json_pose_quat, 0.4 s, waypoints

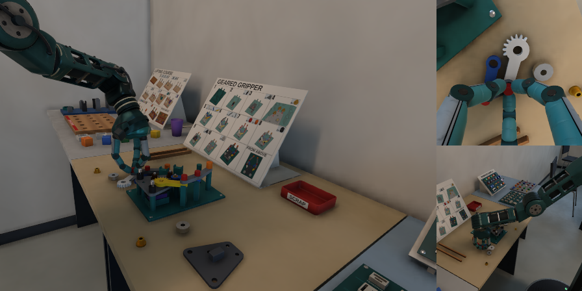R 548 102 30, 0 0 -100, -22 98 0, 9, tips 0 -14 152, 10 6 152, -11 7 153. Base. Camera 203 -489 318, 73 61 -31, 66 -75 7
{"arm": {"position": [0.548, 0.102, 0.030], "rotation": [0.001, 0.109, -0.994, 0.000], "gripper": 0.009, "thumb": [0.000, -0.014, 0.152], "index": [0.010, 0.006, 0.152], "middle": [-0.011, 0.007, 0.153]}, "base": [0.000, 0.000, 0.000]}

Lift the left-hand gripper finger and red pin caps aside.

{"arm": {"position": [0.548, 0.102, 0.029], "gripper": 0.015, "thumb": [0.000, -0.017, 0.153], "index": [0.013, 0.008, 0.152], "middle": [-0.014, 0.008, 0.153]}}
